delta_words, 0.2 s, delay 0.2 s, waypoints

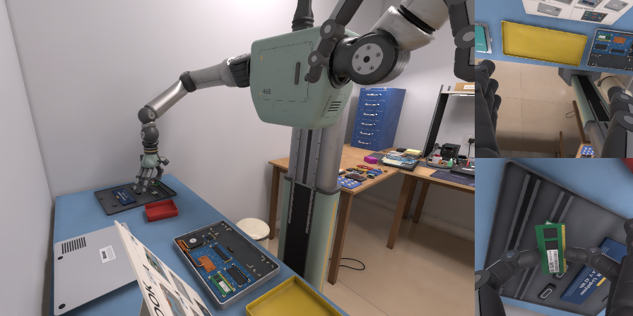R -384 417 954, -2 100 -1, -32 -2 -95, 23, tips 0 -23 129, 23 84 142, 0 18 131, -23 89 139. L 150 -32 256, 0 100 0, -64 0 77, 126, tips 0 76 145, 23 -74 147, 0 -74 147, -23 -74 147. Base. Camera 482, 1 28 96, 100 -3 0

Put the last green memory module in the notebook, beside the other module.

R right 42 down 4 near 52 tipaway 1 ccw 17 tipright 1 close 15t500504498i500498501m500495497r500498501 L left 1 tipaway 0 B500500500
